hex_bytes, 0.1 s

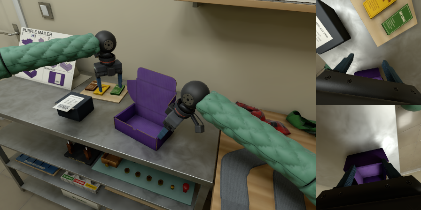R 57 487 535, -34 91 23, -56 0 -83, 75. L -201 442 764, 0 100 0, 86 0 50, 83. Base. Camera 563, 3 57 82, 100 -5 0

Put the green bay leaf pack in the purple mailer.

80C80081F7FE7F580151386D83B7FE8027F787F3F2800800800
